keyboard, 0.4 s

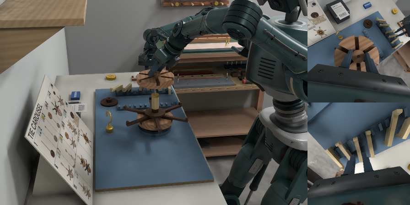R -11 682 1636, -1 100 -1, -99 -1 15, 22. L 8 501 1274, -46 82 35, 60 0 80, 36. Base. Camera 756, 0 44 90, 100 -1 0

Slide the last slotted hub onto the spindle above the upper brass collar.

L> f26 w1 i1 j2 x36
